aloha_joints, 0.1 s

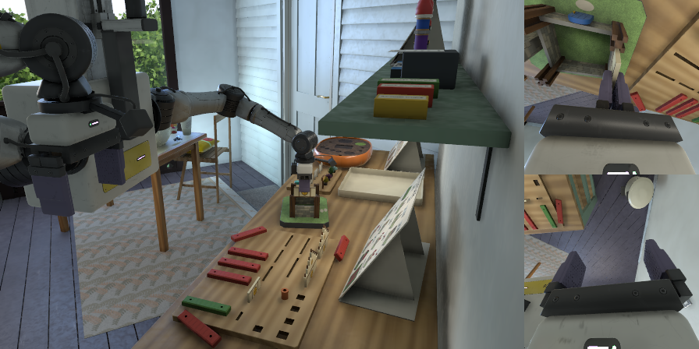R joints 16 119 3 125 124 -89 31, 312 -413 501, 0 0 -100, 0 -100 0, 94. L joints 72 80 -96 93 85 -67 24, 428 553 138, 0 0 -100, 17 -99 0, 5. Torso joints 556. Base. Camera 664 -821 690, -26 91 -34, 96 27 -2
[1.263, 1.392, -1.676, 1.623, 1.492, -1.166, 0.418, 0.05, 0.274, 2.082, 0.051, 2.179, 2.171, -1.559, 0.546, 1.00, 0.556, 0.000, 0.000, 0.000]

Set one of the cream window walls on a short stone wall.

[1.254, 1.387, -1.679, 1.617, 1.490, -1.154, 0.417, 0.01, 0.275, 2.082, 0.050, 2.179, 2.171, -1.559, 0.546, 1.00, 0.556, 0.000, 0.000, 0.000]
